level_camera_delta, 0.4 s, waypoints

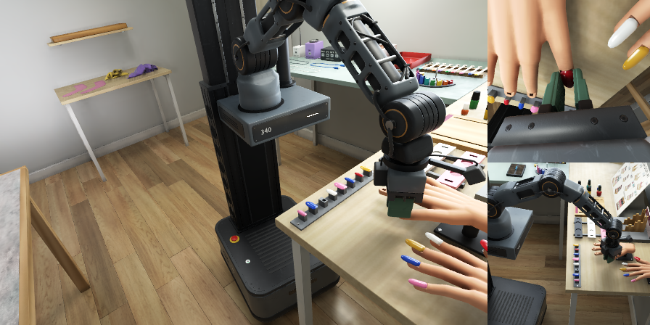R 242 404 432, 1 100 0, -32 0 -95, 17. Base. Camera 1271, -8 51 85, 99 15 0

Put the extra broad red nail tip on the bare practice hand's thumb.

R499501500500500500515 B500500500
